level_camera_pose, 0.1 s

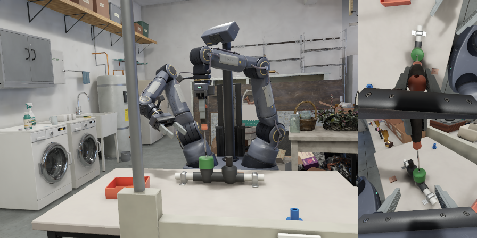R -16 185 1200, 66 53 -53, -63 0 -78, 77. L 88 106 1105, 0 100 -1, 22 1 97, 32. Base. Camera 373, -1 10 99, 100 5 0
R496546550566553447437500422077 L522526526500600499522501597032 B500500500

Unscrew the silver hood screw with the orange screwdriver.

L522526526499600500567501574024
